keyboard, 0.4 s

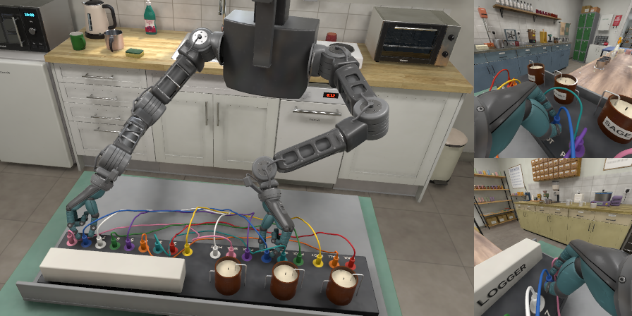R -403 815 741, 13 82 -55, -97 -1 -25, 8, tips 15 30 125, 15 63 126, 7 44 74, -10 40 66. L 112 816 699, -33 82 -47, -81 1 59, 8, tips 15 -30 125, 16 -63 126, 6 -43 74, -10 -40 66. Base. Camera 899, 2 59 81, 100 -3 0

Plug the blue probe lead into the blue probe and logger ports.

R> r3 s2 x8 thumb 0 8 0 index 2 -10 0 L> a1 r6 s3 x8 thumb 0 -8 0 index 1 11 0
